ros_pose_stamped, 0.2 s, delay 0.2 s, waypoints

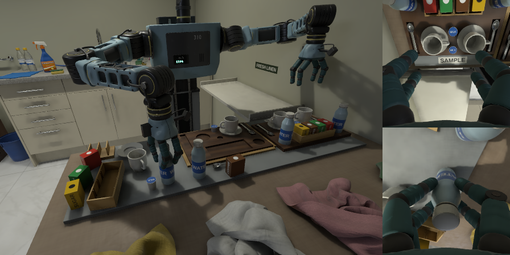R 532 -208 95, 0 0 -100, 95 32 0, 22, tips 19 -19 131, 19 19 131, -19 19 130, -19 -19 130. L 390 398 222, 0 0 -100, -5 -100 0, 79, tips 19 48 131, 19 -47 132, -19 -48 131, -19 48 131. Base. Camera 984 -259 420, -86 25 -45, 30 95 -4
right_pose: {position: {x: 0.5324, y: -0.2078, z: 0.0951}, orientation: {x: 0.582, y: 0.813, z: 0.000, w: 0.002}}
right_gripper: {position: 0.0218}
right_thumb: {thumb_x: 0.0192, thumb_y: -0.0189, thumb_z: 0.1307}
right_index: {index_x: 0.0186, index_y: 0.0191, index_z: 0.1308}
right_middle: {middle_x: -0.0186, middle_y: 0.0187, middle_z: 0.1304}
right_ring: {ring_x: -0.0186, ring_y: -0.0194, ring_z: 0.1303}
left_pose: {position: {x: 0.3898, y: 0.3975, z: 0.2224}, orientation: {x: -1.000, y: 0.024, z: -0.001, w: 0.001}}
left_gripper: {position: 0.0793}
left_thumb: {thumb_x: 0.0186, thumb_y: 0.0482, thumb_z: 0.1312}
left_index: {index_x: 0.0186, index_y: -0.0474, index_z: 0.1316}
left_middle: {middle_x: -0.0186, middle_y: -0.0481, middle_z: 0.1313}
left_ring: {ring_x: -0.0186, ring_y: 0.0477, ring_z: 0.1312}
base: {forward: 0.0000, left: 0.0000, turn_left: 0.000}

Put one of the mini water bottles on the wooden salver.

right_pose: {position: {x: 0.5324, y: -0.2078, z: 0.1191}, orientation: {x: 0.586, y: 0.811, z: 0.000, w: 0.002}}
right_gripper: {position: 0.0072}
right_thumb: {thumb_x: 0.0190, thumb_y: -0.0154, thumb_z: 0.1291}
right_index: {index_x: 0.0186, index_y: 0.0120, index_z: 0.1289}
right_middle: {middle_x: -0.0186, middle_y: 0.0119, middle_z: 0.1286}
right_ring: {ring_x: -0.0186, ring_y: -0.0129, ring_z: 0.1285}
left_pose: {position: {x: 0.3900, y: 0.3980, z: 0.2226}, orientation: {x: -1.000, y: 0.023, z: -0.004, w: 0.000}}
left_gripper: {position: 0.0794}
left_thumb: {thumb_x: 0.0186, thumb_y: 0.0482, thumb_z: 0.1318}
left_index: {index_x: 0.0186, index_y: -0.0469, index_z: 0.1314}
left_middle: {middle_x: -0.0186, middle_y: -0.0484, middle_z: 0.1313}
left_ring: {ring_x: -0.0186, ring_y: 0.0484, ring_z: 0.1312}
base: {forward: -0.0001, left: -0.0003, turn_left: 0.000}
